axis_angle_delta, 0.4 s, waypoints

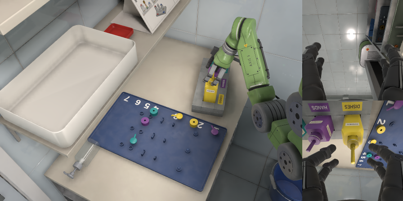R 442 -483 1037, 34 9 -94, -26 97 0, 67, tips 18 -42 146, 18 41 146, -18 41 146, -18 -41 146. L 468 359 963, 0 0 -100, 0 -100 0, 126, tips 18 74 147, 18 -74 147, -18 -74 147, -18 74 147. Base. Camera 189 321 1873, 37 -52 -77, -86 -51 -7

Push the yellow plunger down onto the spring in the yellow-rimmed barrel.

right position: -0.3 0.0 -1.8; rotation: -0.26 0.96 0.01 6.3; gripper: 6.7; thumb: 0.0 0.0 0.0; index: 0.0 0.1 0.0
left position: 0.0 0.0 0.0
base: 0.0 0.0 0.0
